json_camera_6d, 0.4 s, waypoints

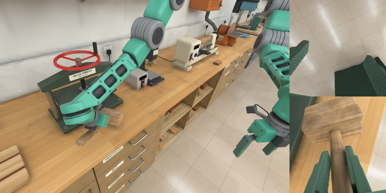R -196 124 690, 8 32 94, 97 21 -15, 27. L 371 189 501, -7 79 61, 99 -1 13, 104. Base. Camera 1499, 7 -79 -61
{"right": {"position": [-0.196, 0.124, 0.690], "rotation": [0.245, -0.923, 0.296, 0.966, 0.208, -0.152], "gripper": 0.027}, "left": {"position": [0.371, 0.189, 0.501], "rotation": [-0.105, -0.617, 0.780, 0.992, -0.009, 0.127], "gripper": 0.104}, "base": [0.000, 0.000, 0.000]}

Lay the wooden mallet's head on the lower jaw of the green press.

{"right": {"position": [-0.179, 0.120, 0.708], "rotation": [-0.112, -0.988, 0.104, 0.972, -0.088, 0.217], "gripper": 0.000}, "left": {"position": [0.371, 0.189, 0.501], "rotation": [-0.105, -0.617, 0.780, 0.992, -0.008, 0.127], "gripper": 0.104}, "base": [0.000, 0.000, 0.000]}
